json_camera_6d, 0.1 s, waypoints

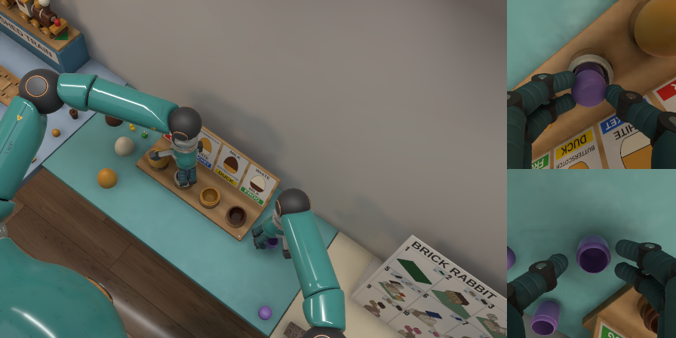R 52 178 1234, -13 44 89, -97 11 -20, 42, tips 0 -30 146, 12 29 147, -12 29 147. L -177 4 1253, -13 43 89, -25 -89 39, 25, tips 0 20 146, 12 -22 147, -12 -21 147. Base. Camera 1216, 13 -43 -89
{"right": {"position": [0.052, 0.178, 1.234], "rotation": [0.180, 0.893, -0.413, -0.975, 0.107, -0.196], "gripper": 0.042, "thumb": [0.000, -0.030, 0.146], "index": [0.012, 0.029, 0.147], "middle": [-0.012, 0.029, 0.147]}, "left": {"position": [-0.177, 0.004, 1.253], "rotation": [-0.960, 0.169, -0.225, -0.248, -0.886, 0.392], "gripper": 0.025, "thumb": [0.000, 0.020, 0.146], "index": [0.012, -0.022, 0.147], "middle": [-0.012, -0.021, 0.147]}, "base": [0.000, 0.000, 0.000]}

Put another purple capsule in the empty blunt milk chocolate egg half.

{"right": {"position": [0.052, 0.182, 1.241], "rotation": [0.177, 0.894, -0.412, -0.975, 0.101, -0.200], "gripper": 0.027, "thumb": [0.000, -0.022, 0.146], "index": [0.012, 0.021, 0.147], "middle": [-0.012, 0.021, 0.147]}, "left": {"position": [-0.178, 0.008, 1.260], "rotation": [-0.957, 0.176, -0.229, -0.257, -0.884, 0.392], "gripper": 0.011, "thumb": [0.000, 0.012, 0.143], "index": [0.012, -0.014, 0.145], "middle": [-0.012, -0.014, 0.145]}, "base": [0.000, 0.000, 0.000]}
